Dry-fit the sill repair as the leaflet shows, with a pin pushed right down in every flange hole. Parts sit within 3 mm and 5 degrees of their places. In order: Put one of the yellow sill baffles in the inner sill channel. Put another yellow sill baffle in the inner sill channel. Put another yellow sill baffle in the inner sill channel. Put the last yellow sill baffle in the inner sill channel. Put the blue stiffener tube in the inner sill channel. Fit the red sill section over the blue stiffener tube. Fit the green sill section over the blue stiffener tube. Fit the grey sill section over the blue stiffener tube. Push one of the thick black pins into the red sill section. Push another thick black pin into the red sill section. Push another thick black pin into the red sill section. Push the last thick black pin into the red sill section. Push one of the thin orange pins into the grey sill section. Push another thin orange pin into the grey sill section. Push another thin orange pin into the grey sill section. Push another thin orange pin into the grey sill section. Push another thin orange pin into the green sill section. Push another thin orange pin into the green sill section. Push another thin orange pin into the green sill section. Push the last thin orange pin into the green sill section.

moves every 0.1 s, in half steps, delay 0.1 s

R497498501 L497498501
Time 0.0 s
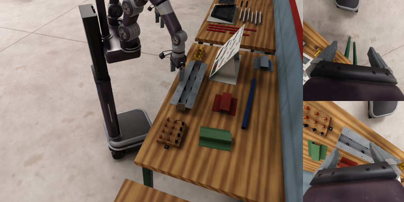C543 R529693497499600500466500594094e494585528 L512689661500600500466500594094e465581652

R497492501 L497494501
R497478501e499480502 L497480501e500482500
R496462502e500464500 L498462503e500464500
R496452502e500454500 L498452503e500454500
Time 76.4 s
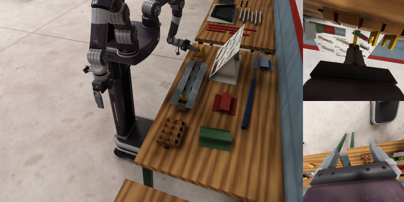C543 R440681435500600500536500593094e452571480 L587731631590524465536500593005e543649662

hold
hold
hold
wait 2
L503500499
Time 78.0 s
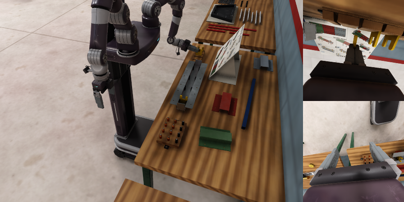C543 R440681435500600500536500593094e452571480 L588731631590524465537500593005e544650662

L500514504502498501500
L501514503
L500514500
L498514499
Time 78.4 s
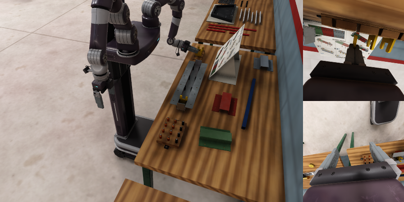C543 R440681435500600500536500593094e452571480 L587734632591525466535499594005e543653662

L500516500
L499516502
L500524500
L500530500
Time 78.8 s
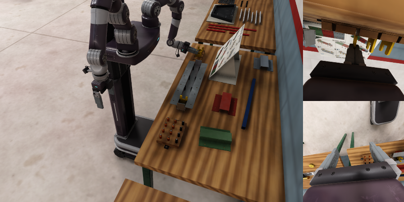C543 R440681435500600500536500593094e452571480 L587735632591523466535498593005e543655662

L502532501
hold
hold
hold
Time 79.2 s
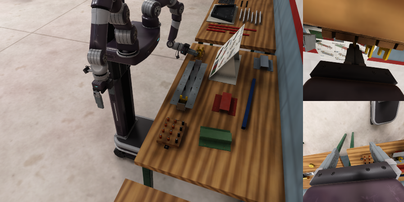C543 R441680435500600500536500593094e452571480 L587740632591525466535499594005e543658661

hold
hold
L500500500500500500523
hold
